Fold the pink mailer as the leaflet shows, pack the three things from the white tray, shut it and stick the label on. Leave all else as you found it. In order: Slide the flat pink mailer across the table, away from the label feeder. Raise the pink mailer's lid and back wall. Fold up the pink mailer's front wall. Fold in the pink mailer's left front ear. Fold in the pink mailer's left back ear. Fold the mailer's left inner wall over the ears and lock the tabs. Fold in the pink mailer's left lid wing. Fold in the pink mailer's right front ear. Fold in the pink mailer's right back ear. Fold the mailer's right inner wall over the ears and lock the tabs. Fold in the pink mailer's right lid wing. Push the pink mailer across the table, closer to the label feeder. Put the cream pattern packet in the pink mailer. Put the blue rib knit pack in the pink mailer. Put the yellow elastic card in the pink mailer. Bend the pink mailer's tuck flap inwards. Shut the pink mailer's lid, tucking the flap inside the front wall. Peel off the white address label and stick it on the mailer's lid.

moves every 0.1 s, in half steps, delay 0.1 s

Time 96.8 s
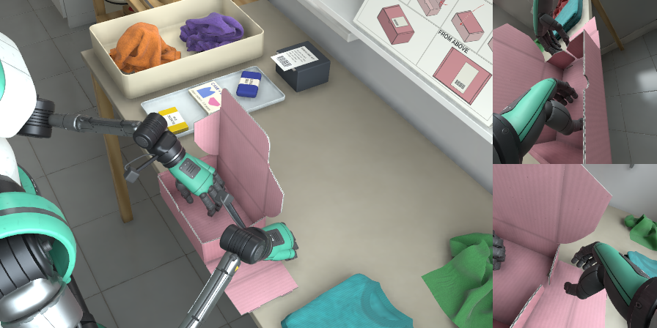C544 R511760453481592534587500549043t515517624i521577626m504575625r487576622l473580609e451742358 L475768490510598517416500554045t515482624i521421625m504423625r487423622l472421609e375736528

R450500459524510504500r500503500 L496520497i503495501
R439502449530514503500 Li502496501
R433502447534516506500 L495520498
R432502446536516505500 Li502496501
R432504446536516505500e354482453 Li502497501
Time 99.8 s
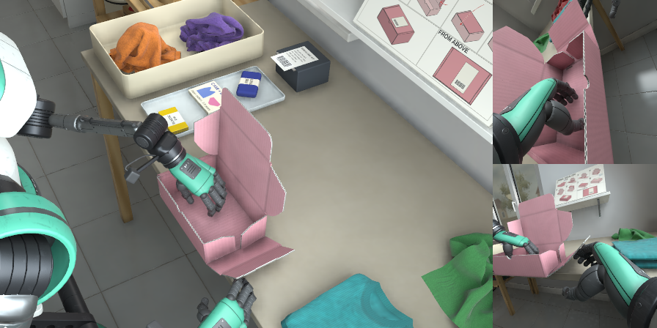C544 R489764426495549587578447534065t515508624i521590625m504586625r487587622l473589609e398743345 L475768489510598517416500554044t515482624i521423625m504423625r487423622l472421609e376736528

R510476502490474474500i501499500
R510474507491472476500i501499500
R510474511491472476500i501499500
R511474515493470475500
R512476516491470476500i501499501 Li502506500
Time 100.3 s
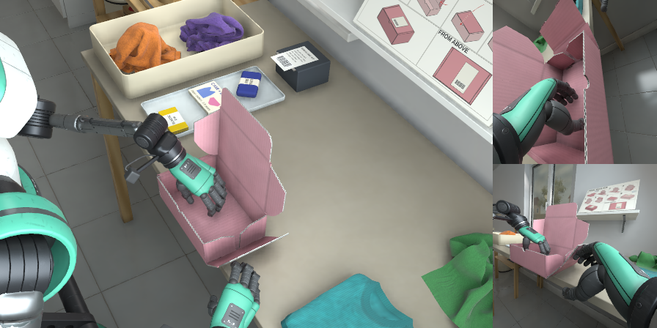C544 R491758427488557581556436553064t515507624i521588625m504586625r487587622l473589609e411744342 L475768489510598517416500554044t515482624i521423625m504423625r487423622l472421609e376737528

R512476521491468476500
R511480524492468477500
R512480525492468477500
R512480525492470477500
R512480525492470479500
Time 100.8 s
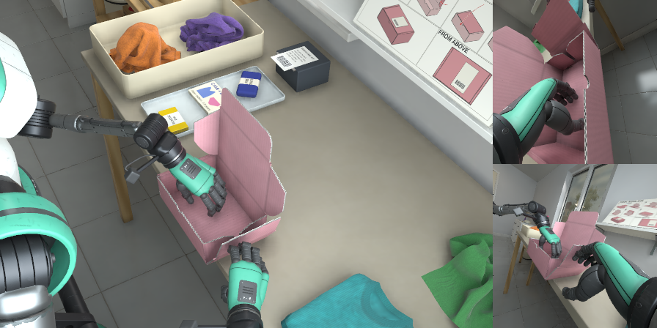C544 R494752432480568571520432571063t515507624i521585626m504586625r487587622l473589609e429743342 L475768489510598517416500554044t515482624i521423625m504423625r487423622l472421609e376737528

R510482526494468478500 Li502506500
R509484529494468478500i500503499 Li502507500
R508486532495468480500
R507486534495466480500
R506488537495466480500i500503500
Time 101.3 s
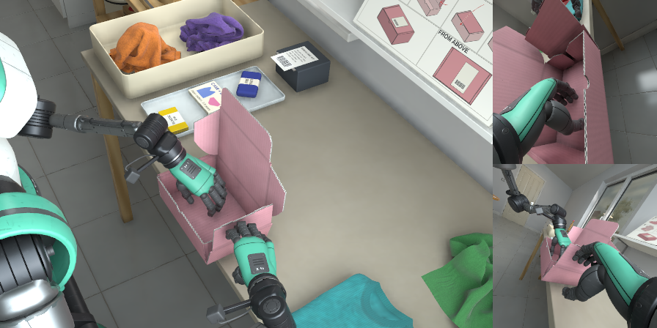C544 R496748439475576560486436575063t515507624i521585625m504586625r487587622l473589609e446740348 L475768489510598517416500554044t515482624i521423626m504423625r487423622l472421609e376737528

R507488539495466480500
R504492531496474486500
Ri499502500 Li502507499
R500500504499498498500
Ri499501500
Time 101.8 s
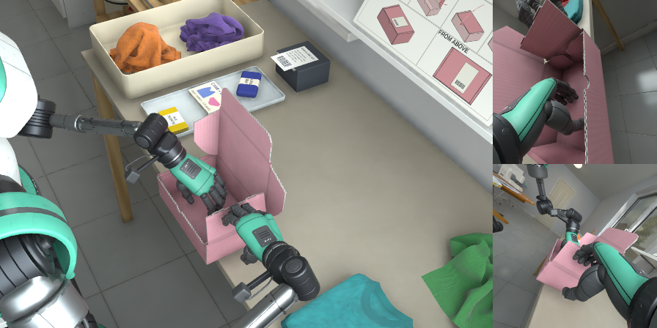C544 R497746446472581551460442571064t515507624i521587625m504586625r487587622l473589609e459737358 L476768489510598517416500554044t515482624i521423626m504423625r487423622l472421609e376737528

hold
L494520505503500505500
Ri501500500 L495518504i501501501
R499502503 L495518504i501498501
Ri500499500 Li500497502
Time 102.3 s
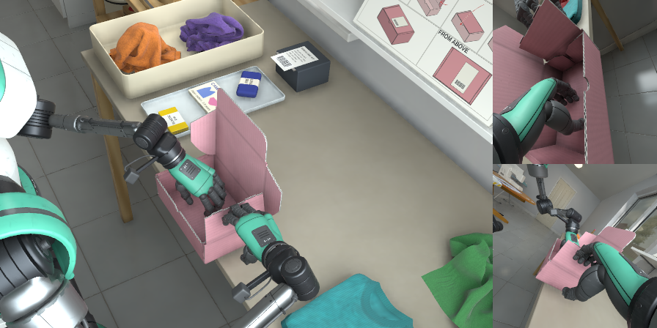C544 R497746446472582551459442571064t515507624i521588625m504586625r487587622l473589609e458737358 L475768489510598517416500554041t515482624i522430624m504423625r487423622l472421609e376737528

Ri500499500 Li500496502
R501500502 Li500495502
Li500493502
R501500506 Li500492502
R491498519497496499500e507496506 Li500491502
R481496535495494498500e510496511 Li500490501
R477498541494496496500m500501500 Li500489501
